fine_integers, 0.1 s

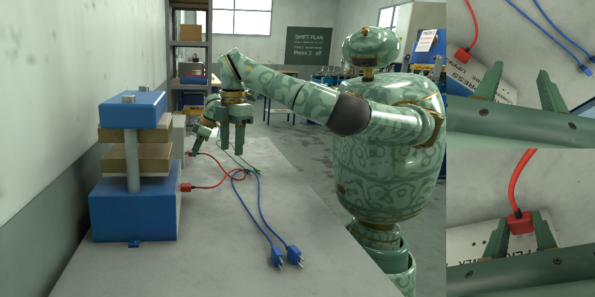R 693 -217 56, 39 -1 -92, 1 100 0, 33. L 598 212 202, -1 1 -100, -50 86 1, 50. Base. Camera 705 1003 441, -10 -95 -29, -99 10 3
69321,-21723,5598,90,27362,-59,3291,59785,21158,20239,8199,-30268,-118,4987,0,0,0

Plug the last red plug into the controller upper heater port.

70760,-21674,5720,44,27281,-32,2312,59793,21171,20237,8198,-30265,-113,4987,-8,-7,-3
